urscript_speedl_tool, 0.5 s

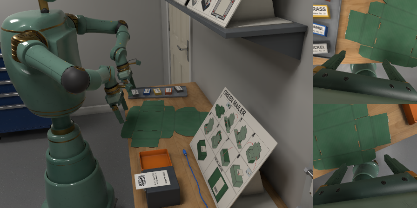R -187 627 1194, 26 97 2, -7 4 -100, 110. L -167 624 1469, 26 96 -7, -6 -5 -100, 110. Base. Camera 735, -2 44 90, 100 5 0

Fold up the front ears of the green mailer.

speedl(in_tool([-0.017, 0.043, 0.125, 0.01, 0.49, 0.04]), a=5) # right
rq_move(133) # right
speedl(in_tool([-0.011, -0.006, 0.134, -0.07, 0.48, 0.00]), a=5) # left
rq_move(131) # left
set_base([0.000, 0.000, 0.000])
